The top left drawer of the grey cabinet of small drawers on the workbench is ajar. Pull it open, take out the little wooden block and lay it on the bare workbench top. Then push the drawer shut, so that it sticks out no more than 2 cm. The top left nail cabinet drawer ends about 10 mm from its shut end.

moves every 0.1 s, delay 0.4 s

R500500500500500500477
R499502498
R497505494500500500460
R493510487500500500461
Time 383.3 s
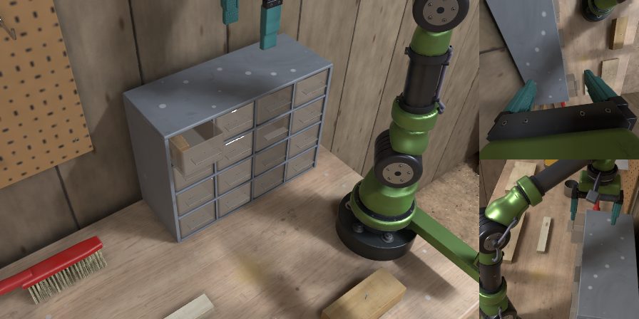C544 R504601430500600500560500420094e572577412

R489516480
R485521473
R482526467
R481529463
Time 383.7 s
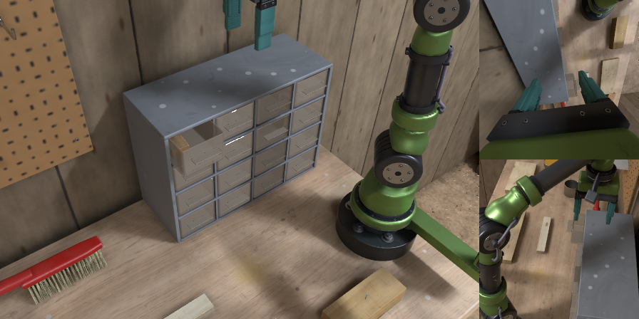C544 R503603428500600500560500420066e572577412

R481529463
R482529465
R483529468
R486528475
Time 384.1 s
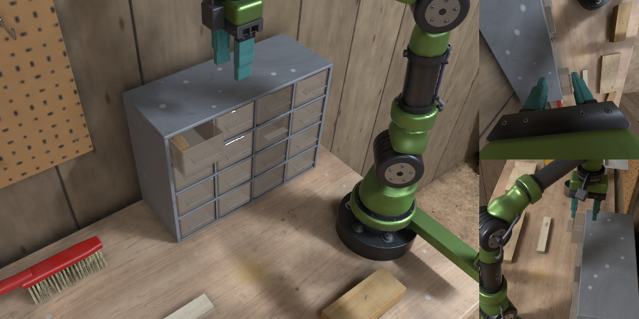C544 R496613416500600500560500420048e571577411

R491527483
R495526491
R498526497
R500522499
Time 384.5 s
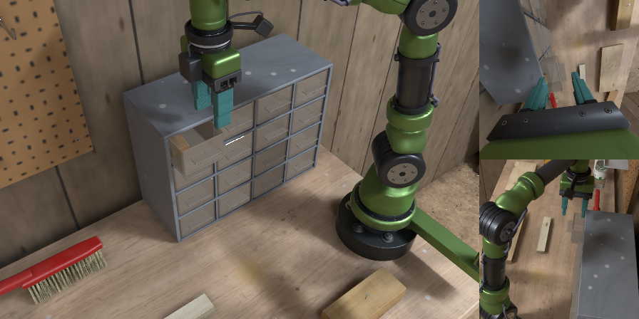C544 R488626401500600500560500420048e566577411

R500516500
R500509500
R500504500
hold
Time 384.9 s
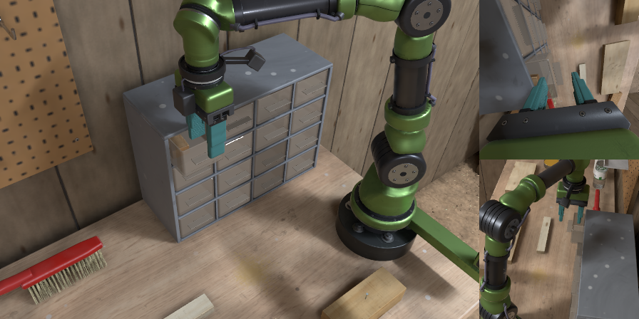C544 R487637398500600500560500420048e563578410

hold
R503500497
R506500492
R509500488
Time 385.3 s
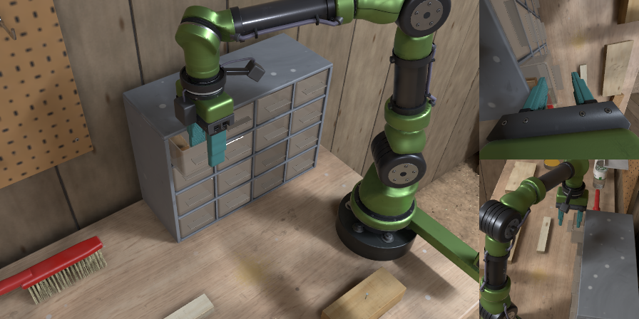C544 R486641398500600500560500420048e563578410

R512499485
R516499479
R520500473
R520500472
R519500475
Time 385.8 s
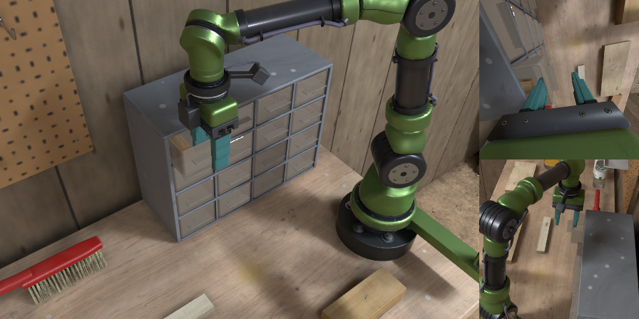C544 R489641395500600500560500420048e565577410

R513500482
R508500489
hold
R501500499
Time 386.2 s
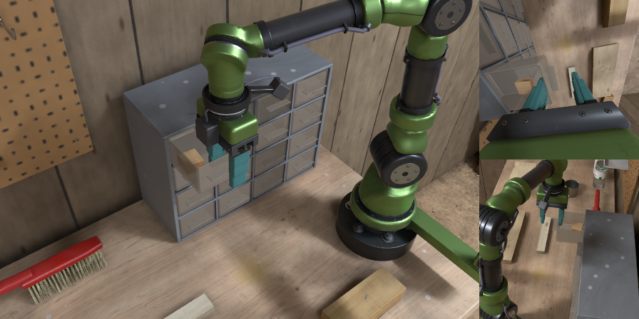C544 R497640384500600500560500420048e570577409

R500500500
hold
hold
R499496501
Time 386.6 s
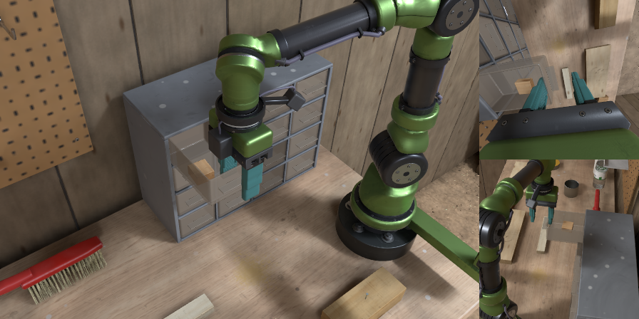C544 R501640379500600500560500420048e572577409

R498491503
R496485506500501500500
R493481509500502500500
R487484513500503500500
R482490517500503500500
R476496521500503500500
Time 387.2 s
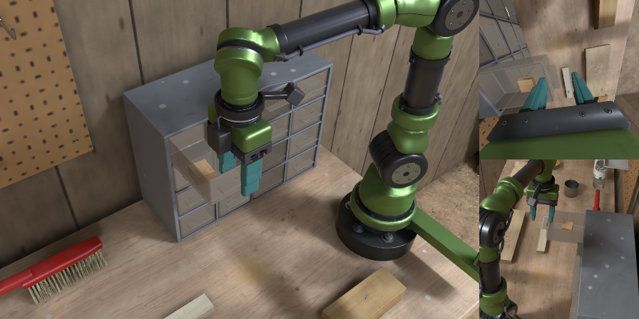C544 R500638380500600500560500420048e572577409

R473500523500503500500
R476506520500503500500
R482511515500503501500
R490512508
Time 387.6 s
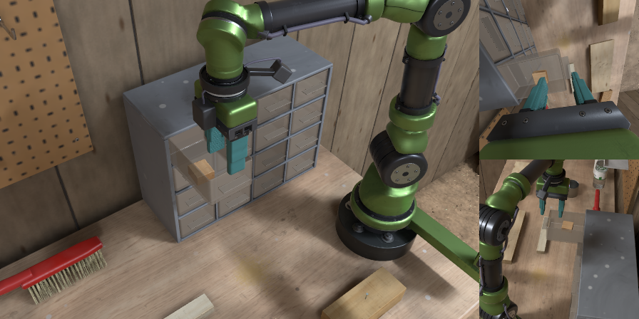C544 R494632386500600500556500417048e569577409

R496510503500501500500
hold
R500502500
hold
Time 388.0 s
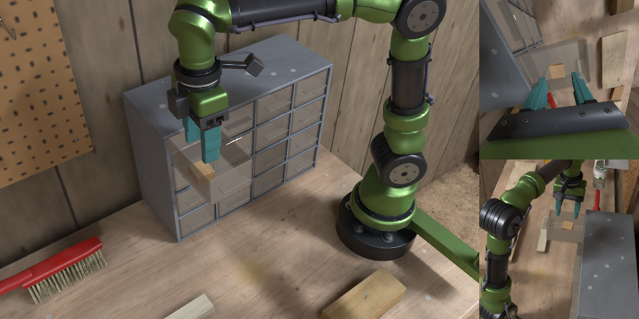C544 R485635394500600500553500415048e561578409

hold
R500504500
R500509500
R500516500
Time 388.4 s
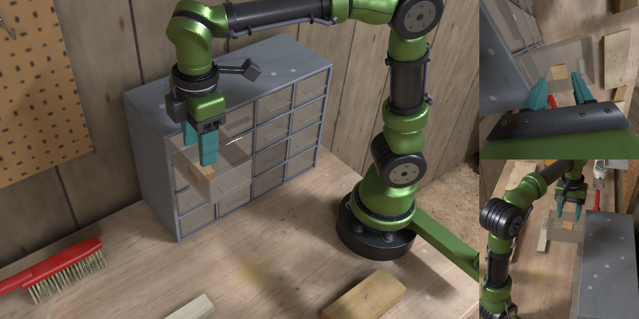C544 R484637394500600499552500415048e560578409

R500521500500499500500
R500521500
R500517500
R500513500
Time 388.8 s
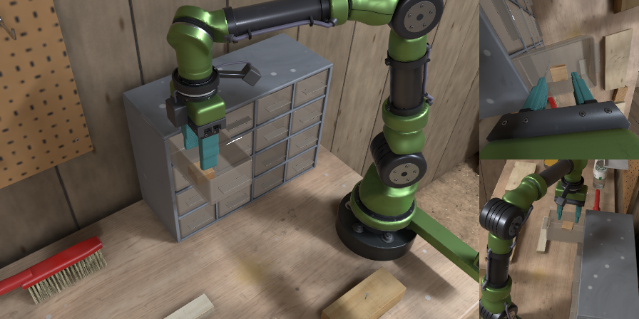C544 R484640394500600500552500415048e560578409

R500510500
hold
hold
hold
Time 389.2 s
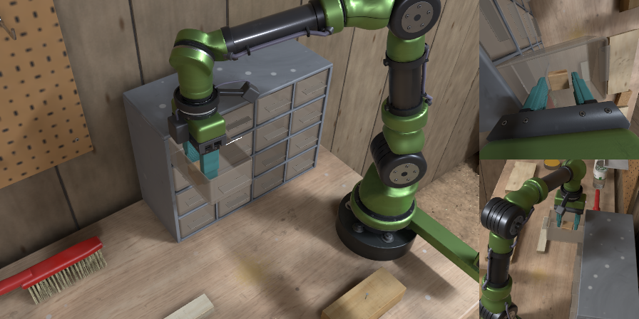C544 R484648394500600499553500415048e560578409

R500500500500500500460
R500500500500500500460
R500500500500500500460
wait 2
R500500500500500500463
hold
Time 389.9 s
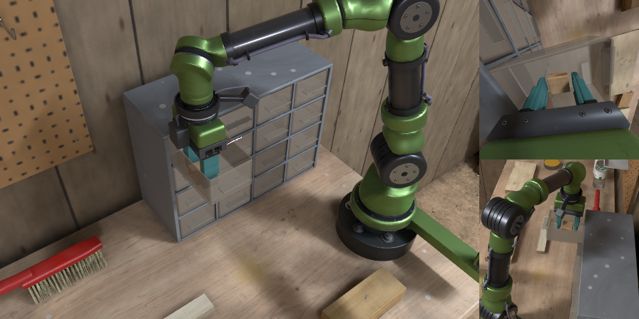C544 R484650394500600499553500415048e559578409

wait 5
R501495500
R501489500
R503480499
R505472499
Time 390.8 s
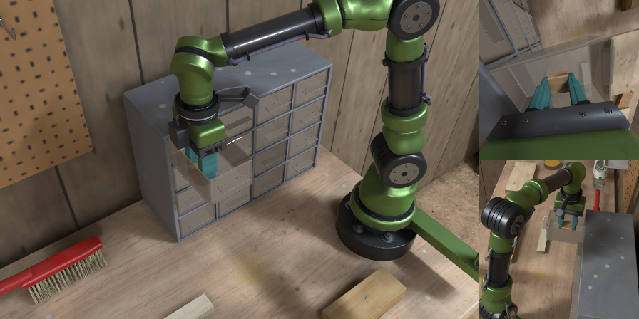C544 R484650394500600499553500415035e559578409

R505468500
R505469500
R504477499
R502486500
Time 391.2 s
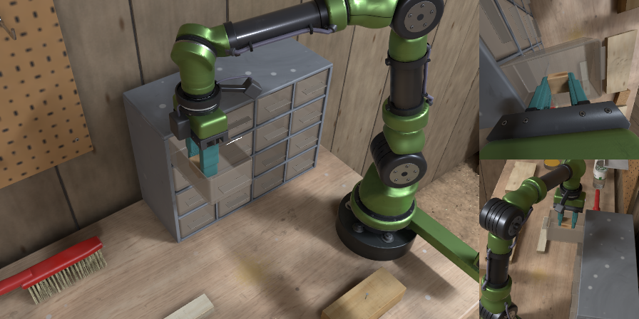C544 R485643394500600499553500415035e561578409

R501493500
hold
hold
hold
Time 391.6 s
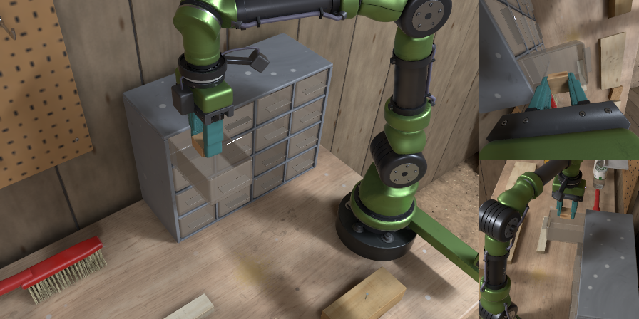C544 R487632394500600499553500415035e563578410

R503501496
R509500490
R517500482500498500500
R525500474500497500500
R532501467500497500500
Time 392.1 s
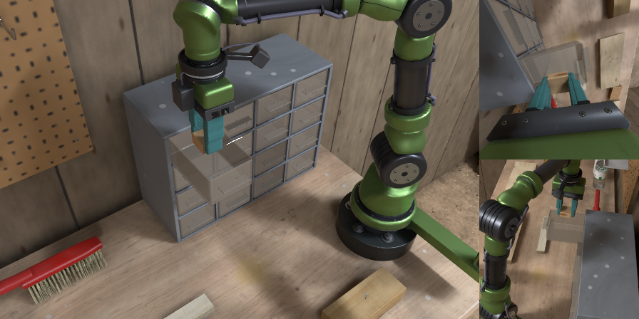C544 R487631394500600500553500415035e563578410

R535503462500497500500
R534512463500496500500
R531522468500496499500
R524534477
